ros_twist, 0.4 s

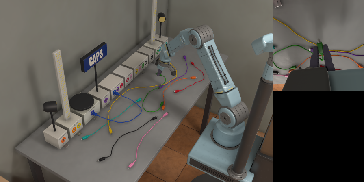R 588 -206 76, 26 0 -97, 0 -100 0, 11. Base. Camera -156 1250 1286, 41 -65 -64, -84 -54 1

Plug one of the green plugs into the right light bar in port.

twist: {linear: {x: 0.000, y: 0.000, z: 0.000}, angular: {x: 0.00, y: 0.00, z: 0.00}}
gripper: {position: 0.000}
cmd_vel: {linear: {x: 0.003, y: -0.275}, angular: {z: -0.008}}
